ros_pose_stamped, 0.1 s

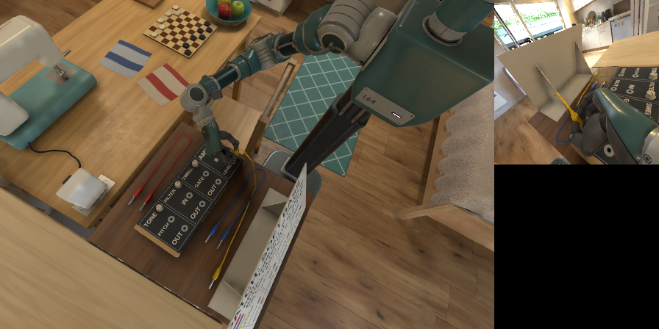R 325 -243 115, -31 78 -55, 93 37 1, 3, tips 17 34 106, 18 58 108, 6 45 62, -10 43 56, -22 42 51. Base. Camera 616 -125 796, -38 -10 -92, -55 83 13
pose: {position: {x: 0.3252, y: -0.2430, z: 0.1154}, orientation: {x: -0.493, y: -0.729, z: -0.269, w: 0.392}}
gripper: {position: 0.0029}
thumb: {thumb_x: 0.0173, thumb_y: 0.0336, thumb_z: 0.1063}
index: {index_x: 0.0183, index_y: 0.0581, index_z: 0.1078}
middle: {middle_x: 0.0062, middle_y: 0.0450, middle_z: 0.0624}
ring: {ring_x: -0.0101, ring_y: 0.0432, ring_z: 0.0557}
little: {little_x: -0.0219, little_y: 0.0416, little_z: 0.0512}
base: {forward: 0.0000, left: 0.0000, turn_left: 0.000}

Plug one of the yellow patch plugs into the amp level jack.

pose: {position: {x: 0.3251, y: -0.2431, z: 0.1142}, orientation: {x: -0.493, y: -0.729, z: -0.269, w: 0.392}}
gripper: {position: 0.0000}
thumb: {thumb_x: 0.0174, thumb_y: 0.0386, thumb_z: 0.1043}
index: {index_x: 0.0193, index_y: 0.0521, index_z: 0.1048}
ring: {ring_x: -0.0102, ring_y: 0.0435, ring_z: 0.0554}
little: {little_x: -0.0215, little_y: 0.0416, little_z: 0.0513}
base: {forward: -0.0001, left: 0.0001, turn_left: 0.000}
